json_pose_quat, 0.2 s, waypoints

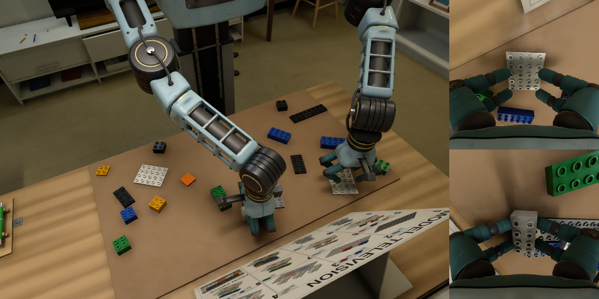R 558 -113 17, -15 3 -99, -97 19 15, 27, tips 19 -21 109, 19 22 109, -19 22 110, -19 -21 109. L 570 141 35, -1 0 -100, -37 -93 0, 35, tips 19 26 110, 19 -26 110, -19 -26 110, -19 26 110. Base. Camera 879 -294 682, -62 22 -75, 39 92 -5
{"right": {"position": [0.558, -0.113, 0.017], "rotation": [0.047, 0.634, -0.770, -0.058], "gripper": 0.027, "thumb": [0.019, -0.021, 0.109], "index": [0.019, 0.022, 0.109], "middle": [-0.019, 0.022, 0.110], "ring": [-0.019, -0.021, 0.109]}, "left": {"position": [0.570, 0.141, 0.035], "rotation": [0.001, 0.982, -0.187, -0.003], "gripper": 0.035, "thumb": [0.019, 0.026, 0.110], "index": [0.019, -0.026, 0.110], "middle": [-0.019, -0.026, 0.110], "ring": [-0.019, 0.026, 0.110]}, "base": [0.000, 0.000, 0.000]}

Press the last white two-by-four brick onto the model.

{"right": {"position": [0.569, -0.123, 0.017], "rotation": [0.018, 0.619, -0.785, -0.025], "gripper": 0.012, "thumb": [0.019, -0.014, 0.105], "index": [0.019, 0.011, 0.103], "middle": [-0.019, 0.012, 0.104], "ring": [-0.019, -0.011, 0.104]}, "left": {"gripper": 0.036}}
